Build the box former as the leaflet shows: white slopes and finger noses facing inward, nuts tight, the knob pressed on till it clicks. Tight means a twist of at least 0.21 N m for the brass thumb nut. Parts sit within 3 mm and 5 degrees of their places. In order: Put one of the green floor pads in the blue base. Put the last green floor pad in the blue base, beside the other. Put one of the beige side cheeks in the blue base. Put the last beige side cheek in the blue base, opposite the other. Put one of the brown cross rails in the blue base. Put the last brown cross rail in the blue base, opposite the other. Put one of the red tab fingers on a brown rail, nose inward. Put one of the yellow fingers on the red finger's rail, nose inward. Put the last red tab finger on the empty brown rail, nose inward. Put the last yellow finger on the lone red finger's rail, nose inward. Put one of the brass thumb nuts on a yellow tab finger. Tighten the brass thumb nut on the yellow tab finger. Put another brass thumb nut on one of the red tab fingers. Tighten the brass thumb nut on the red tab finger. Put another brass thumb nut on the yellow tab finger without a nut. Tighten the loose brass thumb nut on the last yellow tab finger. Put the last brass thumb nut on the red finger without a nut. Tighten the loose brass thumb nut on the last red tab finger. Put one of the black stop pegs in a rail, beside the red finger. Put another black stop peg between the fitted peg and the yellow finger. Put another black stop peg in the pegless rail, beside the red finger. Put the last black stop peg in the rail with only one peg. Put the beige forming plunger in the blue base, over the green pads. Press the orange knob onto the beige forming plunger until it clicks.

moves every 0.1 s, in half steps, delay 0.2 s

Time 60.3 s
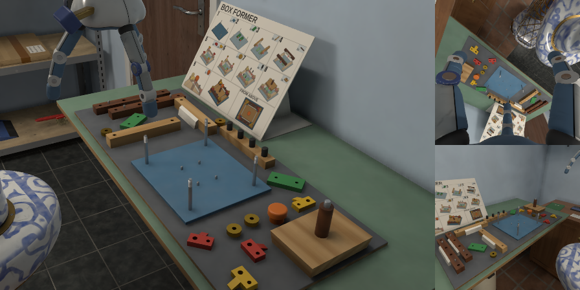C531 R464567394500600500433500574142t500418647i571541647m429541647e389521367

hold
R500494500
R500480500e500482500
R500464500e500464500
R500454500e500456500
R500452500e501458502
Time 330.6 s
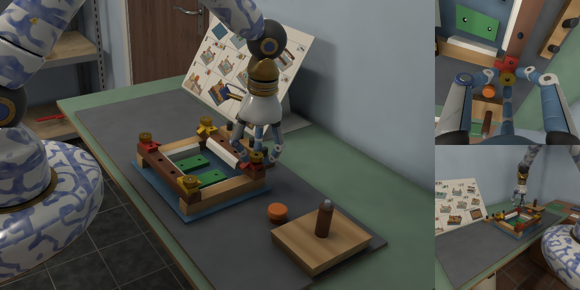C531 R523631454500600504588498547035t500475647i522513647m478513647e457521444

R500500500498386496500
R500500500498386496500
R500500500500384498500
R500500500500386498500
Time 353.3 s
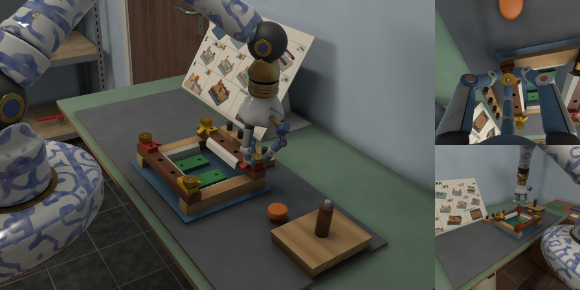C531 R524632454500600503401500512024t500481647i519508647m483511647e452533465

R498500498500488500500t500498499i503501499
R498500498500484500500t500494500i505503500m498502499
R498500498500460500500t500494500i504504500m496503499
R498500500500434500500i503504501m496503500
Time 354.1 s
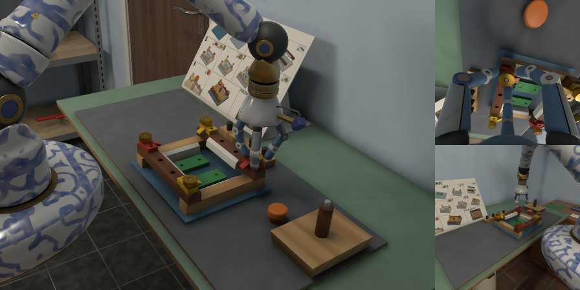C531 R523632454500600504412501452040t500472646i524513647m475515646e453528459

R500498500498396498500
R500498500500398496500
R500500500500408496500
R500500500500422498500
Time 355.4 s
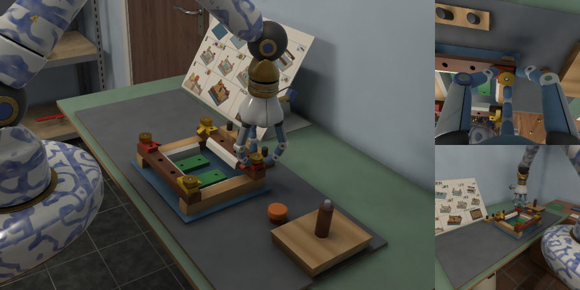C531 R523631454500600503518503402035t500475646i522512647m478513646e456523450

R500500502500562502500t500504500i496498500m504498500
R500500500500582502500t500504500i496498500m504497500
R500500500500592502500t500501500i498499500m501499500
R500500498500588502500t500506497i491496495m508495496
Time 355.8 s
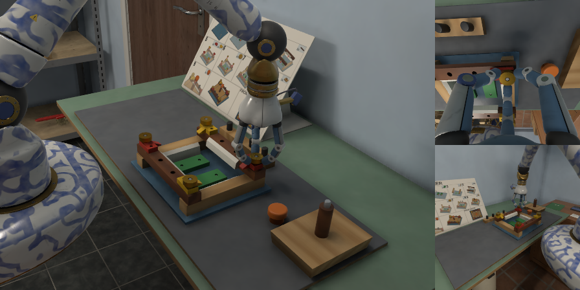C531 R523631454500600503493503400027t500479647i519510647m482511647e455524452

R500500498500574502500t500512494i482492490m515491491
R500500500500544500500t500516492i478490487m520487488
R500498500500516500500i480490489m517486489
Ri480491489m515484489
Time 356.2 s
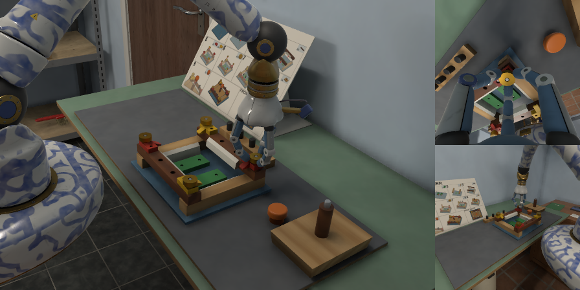C531 R523632454500600503436502423023t500480646i517509646m484512646e454527458

Ri479492489m514484490
R500498500500502500500m514483490
R500498500500514500500
R502498500500528500500
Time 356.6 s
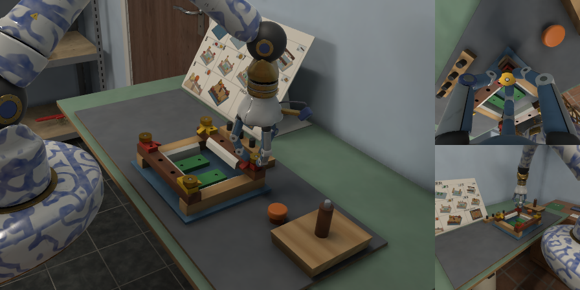C531 R523632454500600503430502428022t500480646i517508646m486513646e453527458

R502498500500536502500i478493489m513482490
R500498500500534502500
R500498500500522500500i478494489m512480489
hold
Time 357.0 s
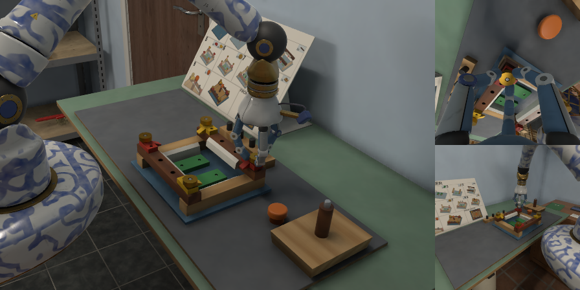C531 R523632454499600503418501443023t500480646i518508646m486513646e453528460

hold
R502498500500516500500i478495489m511479489
R502498500500530500500
R500498498500536502500i477496489m511478489
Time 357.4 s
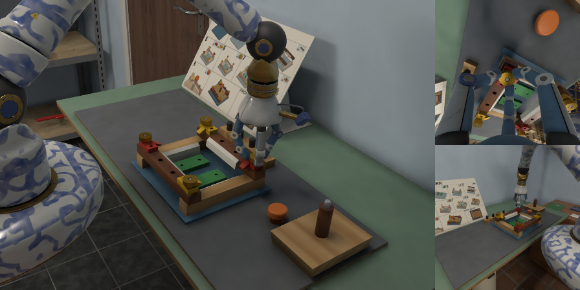C531 R523632454500600503413502451023t500480646i518508646m486513646e452529461

R500498498500536502500
R502498498500524500500m510477489
hold
Rm514486490
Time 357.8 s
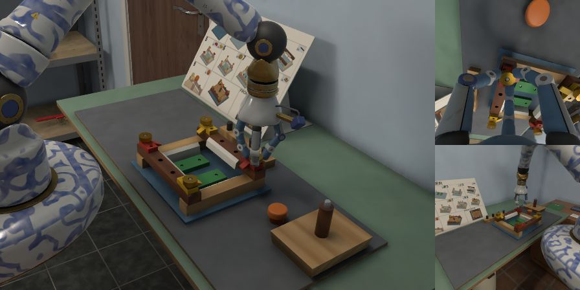C531 R523632455500600503404501471022t500480646i518508646m483506645e452530462

Rt501515493i476495488m517491491
Rt500511495i482496492m513494494
R498498498t500504499i494499498m504497498
Rt500499500i501500500m499499500
Rt500499500i501501500m499500500
Rt500498500i501501500m499500500
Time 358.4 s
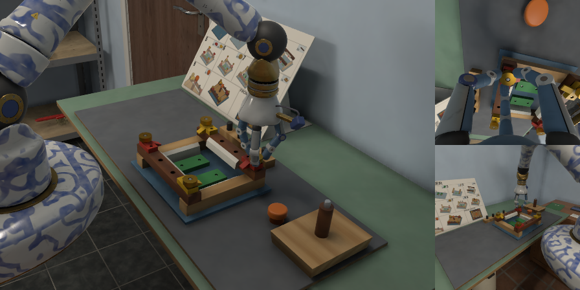C531 R523632454500600503404501472024t500480646i518508646m481504646e452530462

Rt500498499i502502499m498500499
Rt500495500i505503500m496503500
Rt500495500i504504500m496507500
Rm498507501
Rm500506501
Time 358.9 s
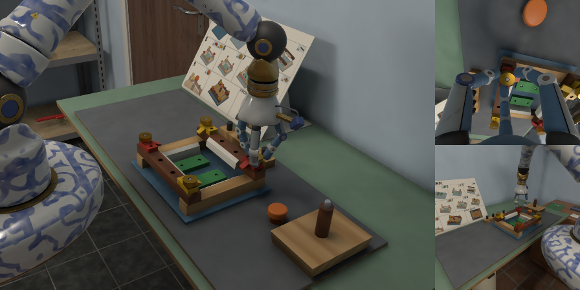C531 R523632454500600503404501472030t500476646i521510646m478505645e452530462

hold
hold
R500496500m500501500
R502480502
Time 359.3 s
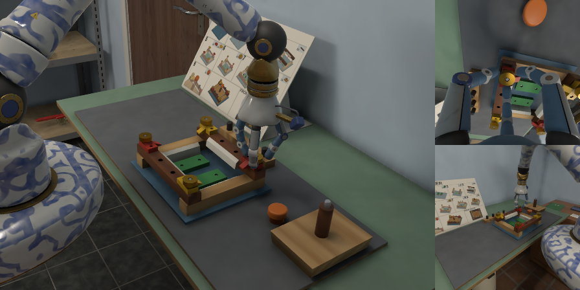C531 R523632454500600503404501472038t500472646i524513646m476513647e452530462

R503464508500498500500
R508460529500490500500
R515468554498484500500
R524496574496478500500
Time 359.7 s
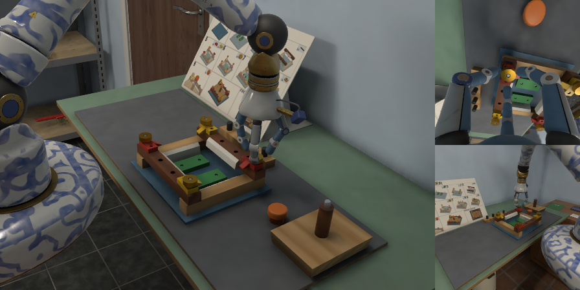C531 R524626456500600503404501471039t500472646i524513646m476513647e450528462

R525522584496474500500
R523542580498476500500
R520552568500480500500
R514548543500488498500
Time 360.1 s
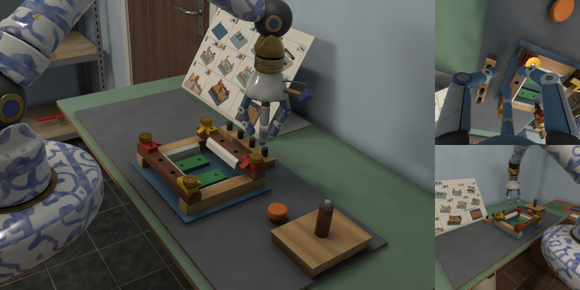C531 R527626470500600500410500457039t500472646i524513646m476513647e452533466

R508538521500494498500
R501520508
hold
hold
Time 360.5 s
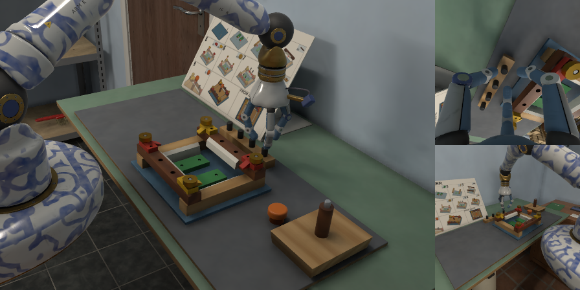C531 R530636480500600499415499448039t500472646i524513646m476513647e456542470

R500500498
hold
hold
hold
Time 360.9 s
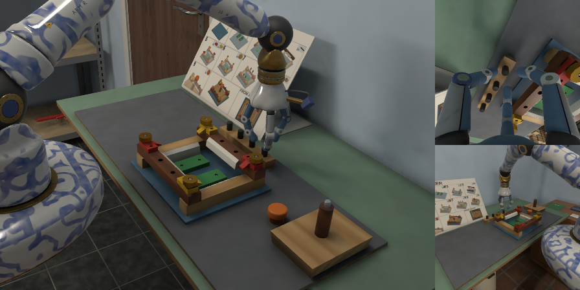C531 R530637480500600500415500448039t500472646i524513646m476513647e456542470

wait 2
R504512504
R505524508500498500500
R503530506
R500528502
R498518500
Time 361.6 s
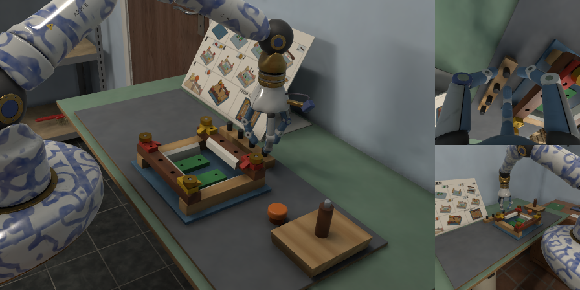C531 R531639481500600500415500448039t500472646i524513646m476513647e457544471

R500506500
hold
hold
Rt500505500i496498500m505498500
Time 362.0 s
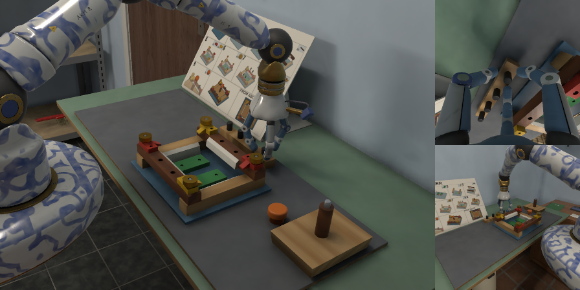C531 R531643481500600500415500447039t500472646i524513646m476513647e458546471

hold
Rt500505500i496498500
Rt500505500i496498500m504497500
Rt500505500i496498500m504497500
Rt500505500i496498500m504497500
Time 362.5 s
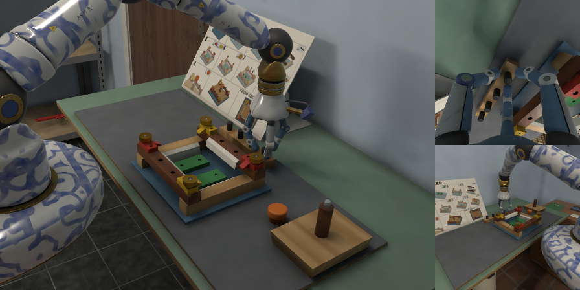C531 R531643481500600500415500447029t500477646i520511646m481512647e458546471

Rt500505500i496498500m505497500
Rt500505500i496498500m505497500
Rt500505500i496498500m505497500
Rt500505500i496498500m505497500
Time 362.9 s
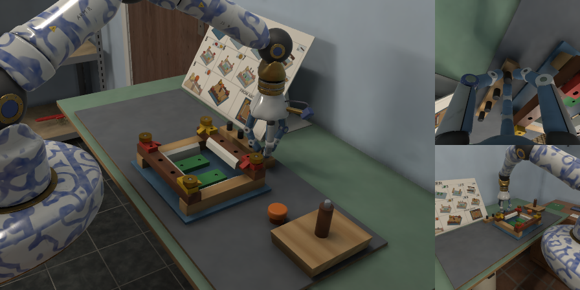C531 R531643481500600500415500447018t500484646i516509647m485508647e458546471

Rt500499500i496497500m501500499
R500500500t500503498i496498498m505497497
Rt500508495i490494494m511494493
Rt500511495i489494493m513493493
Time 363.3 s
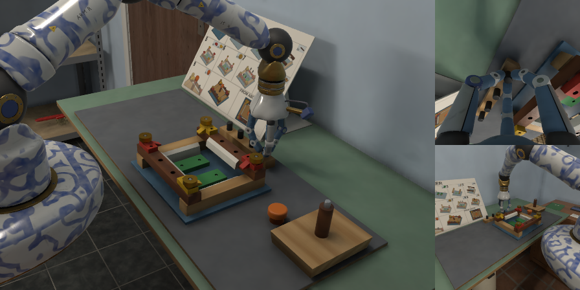C531 R531643481500600500415500447013t500486647i513508647m487507648e458546471

R500490500
R498474498t500509496
R489454493500498500500
R475438486500494500500e468456493
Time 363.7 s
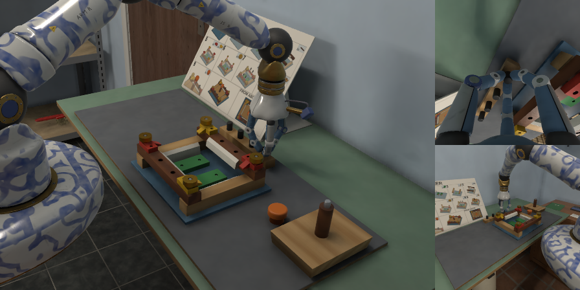C531 R531643481500600500415500447011t500487646i512507646m488507646e458546471

R460434474500488502500e457444488
R443442463500482502500t500510496i488493493m513492493
R437458458500480502500t500511495i486492492m515491492
R439474461498480502500t500512494i485491491m516490490
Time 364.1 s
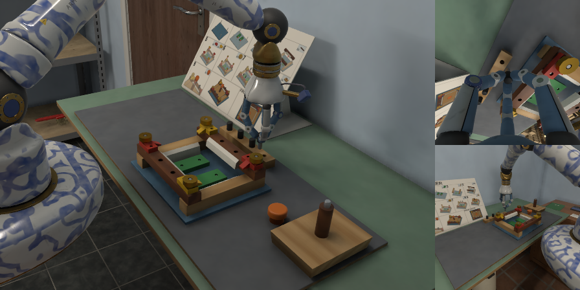C531 R526631478500600500418500443011t500487646i512507646m488507646e451536469

R454496470498484502500
R475516482
R491520493t500510495i487492492m514492492
R496510498498498502500t500508496i490494494m511493494
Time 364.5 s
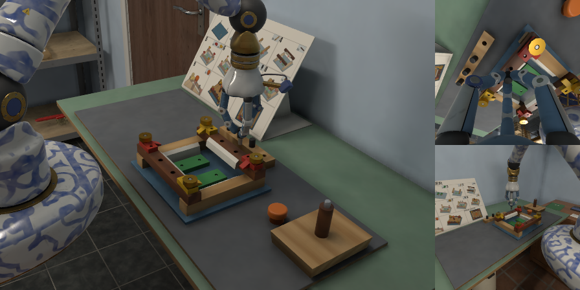C531 R514625470500600500426501433010t500488646i512507646m489506647e442525464

hold
hold
hold
hold
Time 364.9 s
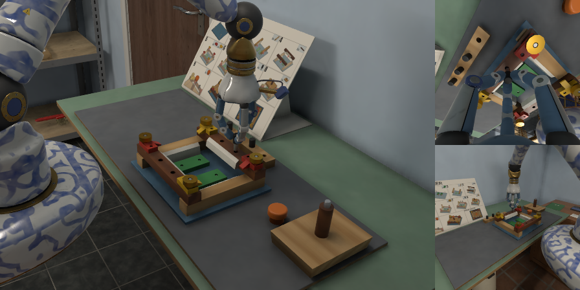C531 R513627469499600499427499431011t500487646i512507646m488506647e442525464

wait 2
R502502500502500498500
R502504502
R500506502
R500508502
R500510500
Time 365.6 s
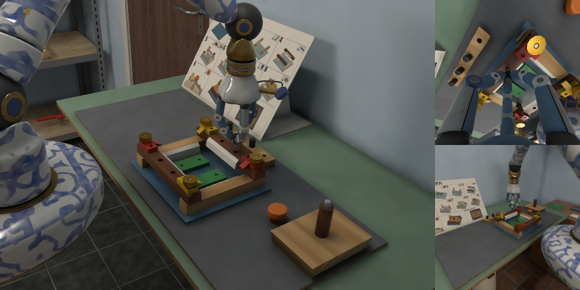C531 R513628469500600500427500431011t500487646i512507646m488506647e442525464

R500510498
R500512500
R500516500
R500518500
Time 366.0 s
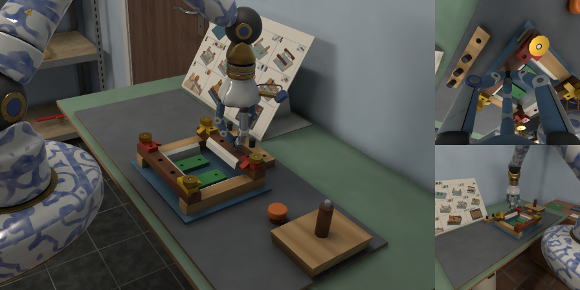C531 R513630469500600500427500431011t500487646i512507646m488506647e443526465

R500516500
R500510500
hold
Rt500510495i488492493m513492492
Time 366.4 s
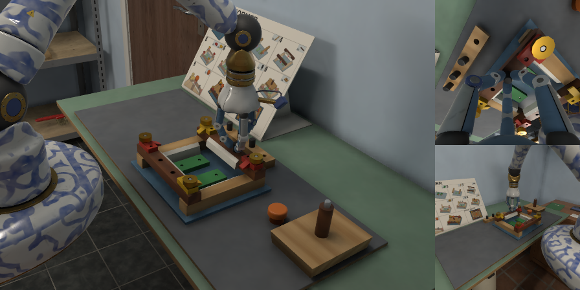C531 R513634470500600500427500431010t500488646i512507646m488506647e444528466

Rt500511494i487491492m515492491
Rt500509496i489493494m512493494
Rt500503499i496498498m504498498
Rt500499500i500501500m499500500
Rt500498500i501501500m499501500
Rt500498500i502501500m498501500
Rt500498500i502501500m498501500
Rt500496500i504502500m497502500
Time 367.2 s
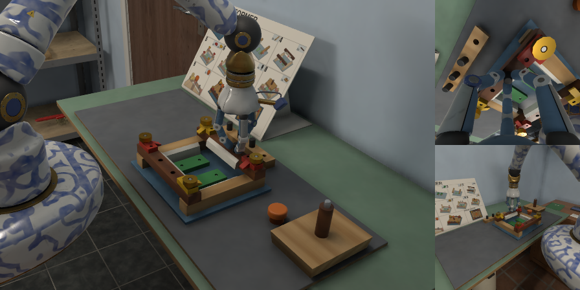C531 R513634470500600500427500431015t500485647i514508646m487507647e444528466

Ri502501500m497502500
Rt500497500
hold
hold
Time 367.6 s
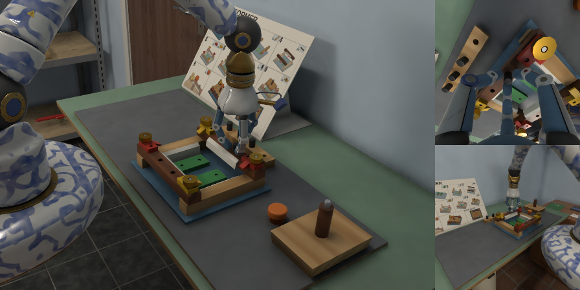C531 R513634470500600500427500431021t500481647i516510646m484509647e444528466

R500498500
R500494500
R500478500
R502460504500496500500
R509456515500488500500
R516466529500480500500
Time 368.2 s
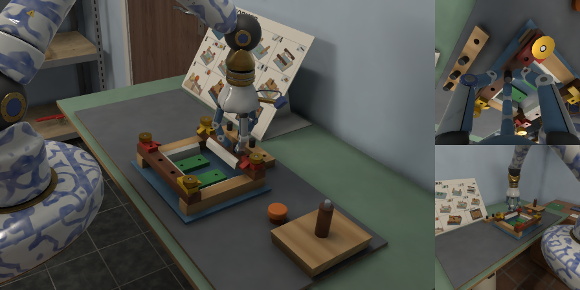C531 R513632470500600500427500431022t500481647i516510646m483509647e443527465

R526494550500468500500
R535520565500456500500
R538536572500452500500
R534540567500456500500
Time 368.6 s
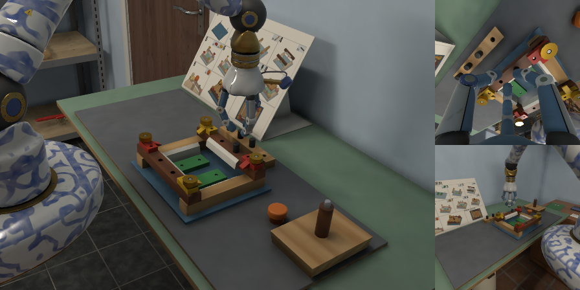C531 R517627478500600500442500418022t500481647i516510646m483509647e446529466

R524540548500468500500
R514536527502482498500
R505522512502492498500
hold
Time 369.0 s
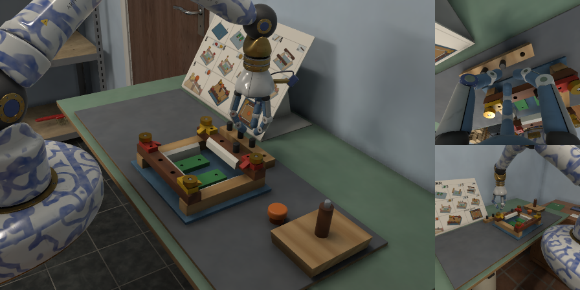C531 R523635490499600499467499405022t500481647i516510646m483509647e453539470

hold
hold
hold
hold
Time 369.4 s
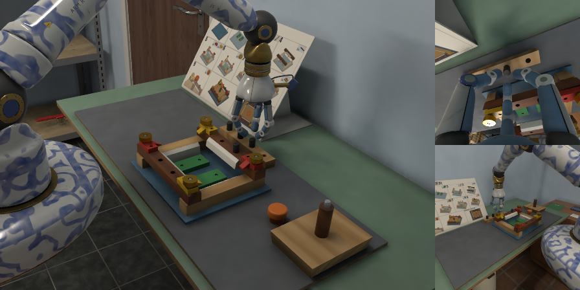C531 R524637491500600500469500405022t500481647i516510646m483509647e453539470

hold
R502512502
R504524504
R504530504
R502528502
R500516500
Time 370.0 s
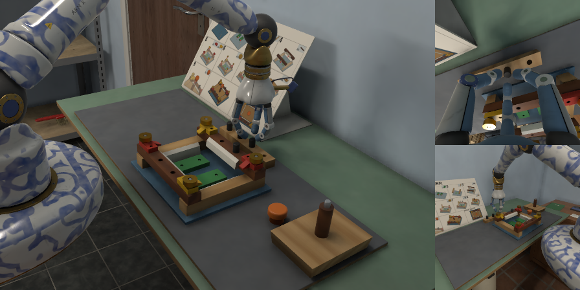C531 R524640492500600500469500405022t500481647i516510646m483509647e454542471

hold
hold
hold
Rt500505500i497498500m505497500
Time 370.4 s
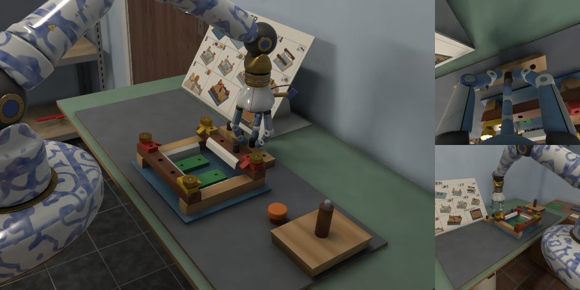C531 R524643492500600500469500405022t500481647i516510646m483509647e455543471

hold
Rt500505500i496498500m505497500
Rt500505500i496498500m505497499
Rt500505500i501500500m501500499
Rt500502499i497498499m504498498
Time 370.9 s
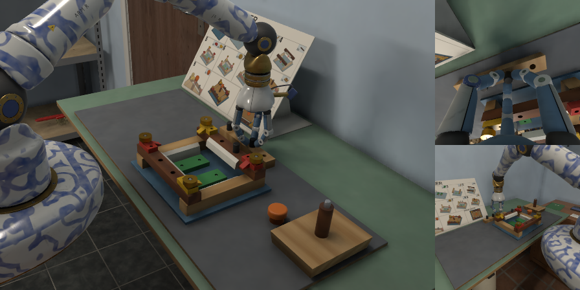C531 R524643492500600500469500405014t500485647i514508646m487507647e455543471

Rt500506496i491494495m510494494
Rt500510494i484491491m516490491
R500490498t500512493i483490489m517490489
R498474498i484491490m517491490
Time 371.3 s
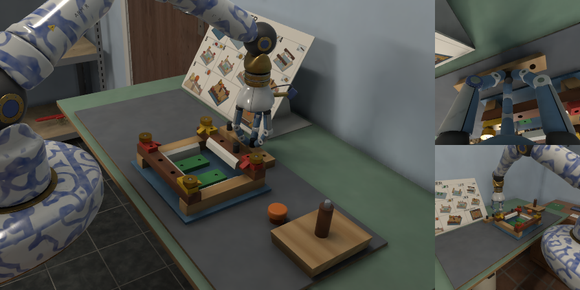C531 R524643492500600500469500405011t500488646i513507646m488507646e455543471

R490454495
R479436488
R460432478
R441438465e441436481
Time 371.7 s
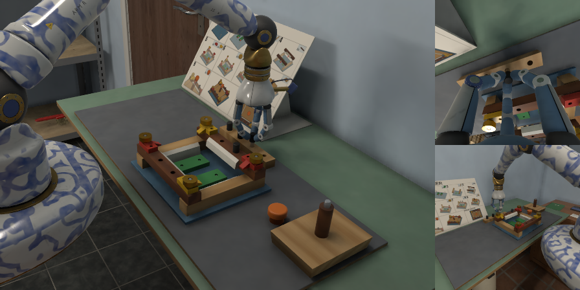C531 R523638491500600500469500405010t500488646i513507646m489506646e453539470

R433456462
R437474464
R452494474
R473514486
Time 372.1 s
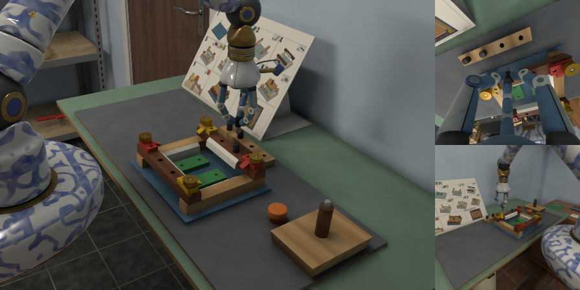C531 R512625485501600501469501405010t500488646i513507646m489506646e441526466

R489520493
R496512498
hold
hold
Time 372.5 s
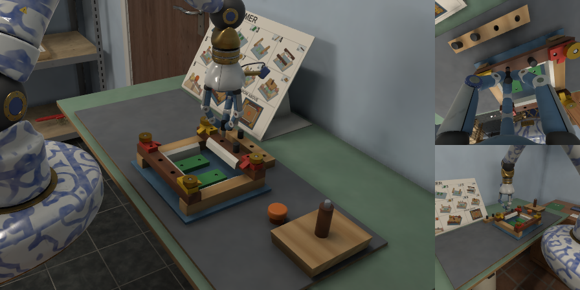C531 R506627481501600500469500405010t500488646i513507646m489506646e437522464

hold
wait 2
R500504500
R498506502498500498500
R498508502i483492490
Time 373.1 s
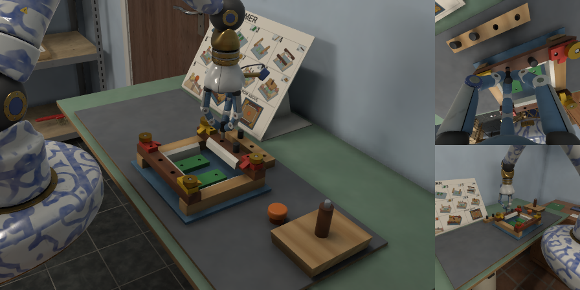C531 R505627481500600500469500405010t500488646i513507646m489506646e437522464

R498510500
R500510498
R500510500
R500514500
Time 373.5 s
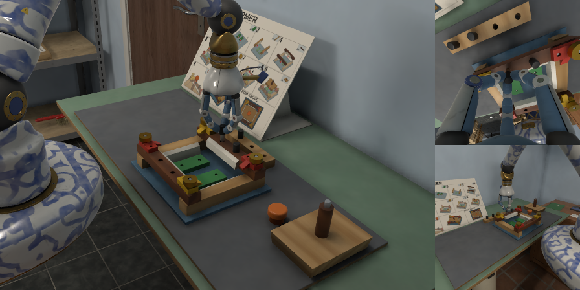C531 R505629481501600499469499405010t500488646i512507646m489506646e437523465

R500518500
R500518500
R500516500
hold
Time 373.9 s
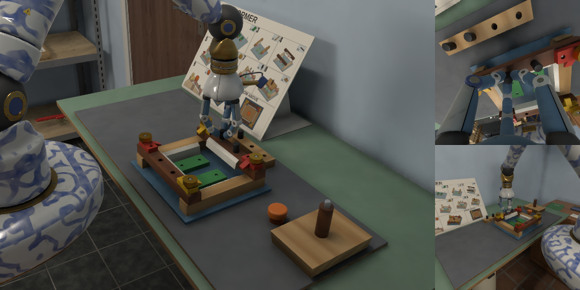C531 R505633481501600499469499405010t500488646i512507646m489506646e438524466

R500502500
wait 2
Rt500506498i491496496m509496496
Rt500499500i499500500m501500500
Ri501500500m499500500
Rt500498500i501501500m499501500
Ri501501499m498501499
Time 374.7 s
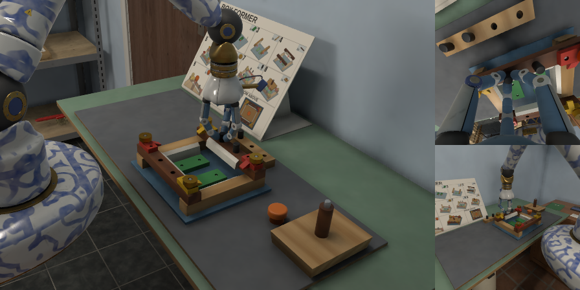C531 R505634481501600499469500405014t500486646i514508646m487507647e439525466

Rt500497500i502501500
Ri503502500m497502500
Rt500497500i502501500
Rt500498500i501500500
Rt500498500
Rm499501500
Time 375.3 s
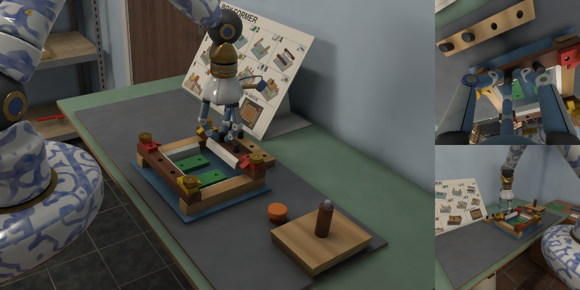C531 R505634481501600499469500405020t500483646i517510646m484509646e439525466

Rt500499500
R500488500
R500470500
R503456506
R511454517
R521474536
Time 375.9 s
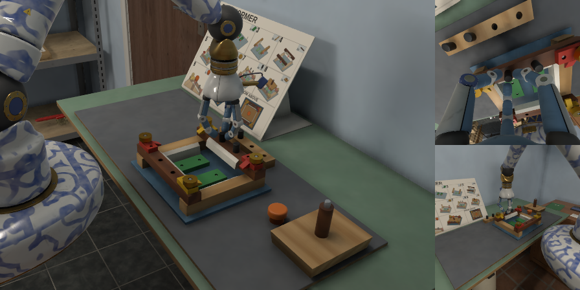C531 R505631481501600499469500405022t500481646i517509646m483510646e438524465

R533504555500500502500
R541530566502500502500
R542544572
R535544559
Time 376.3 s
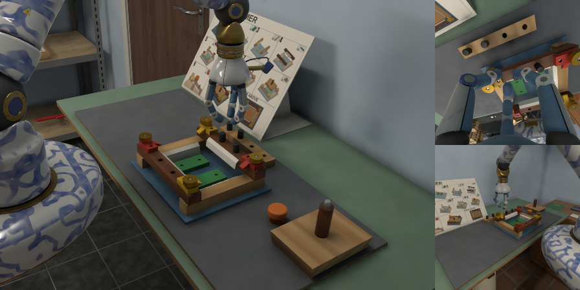C531 R509626489501600499469499405022t500481646i517509646m483510647e439527468

R523542538
R510530519
R503512506
hold
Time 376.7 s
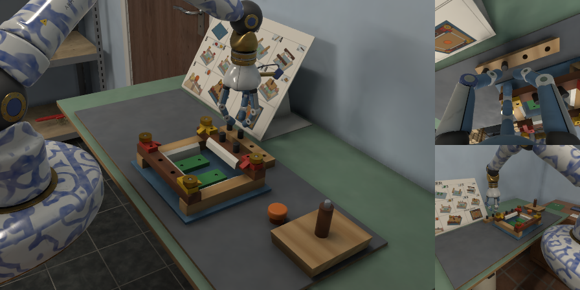C531 R516635501500600499469499405022t500481646i517509646m483510646e447539474

hold
hold
hold
hold
